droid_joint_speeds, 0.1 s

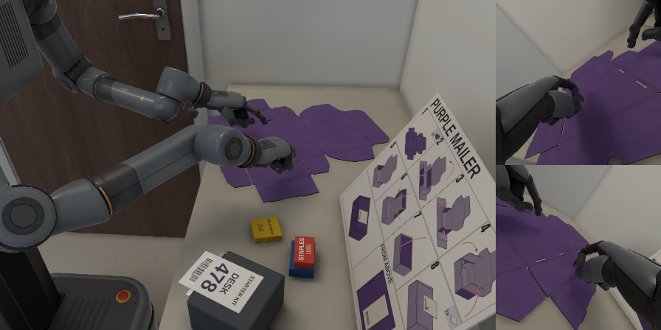R joints 36 18 -51 82 26 -36 17, 636 76 814, 21 22 -95, 70 65 30, 0, tips 35 78 94, 30 110 121, 6 40 65, -13 38 59. L joints -5 29 -27 111 -26 -64 66, 538 266 813, 28 12 -95, -87 -39 -31, 0, tips 35 -77 95, 30 -110 121, 6 -40 65, -13 -38 60. Torso joints 650. Base. Camera 647 -687 1394, -8 80 -59, 100 8 -2

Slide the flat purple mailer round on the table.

[0.02, -0.03, -0.01, -0.06, 0.00, 0.02, -0.01, 1.00, 0.000, 0.000, 0.000, 0.000, 0.000, 0.000, 0.000, 0.000, 0.000, 0.000, 0.000, 0.000, 0.01, 0.00, 0.00, -0.03, 0.00, 0.02, 0.01, 1.00, 0.000, 0.000, 0.000, 0.000, 0.000, 0.000, 0.000, 0.000, 0.000, 0.000, 0.000, 0.000, -0.001, 0.000, 0.000, 0.00]
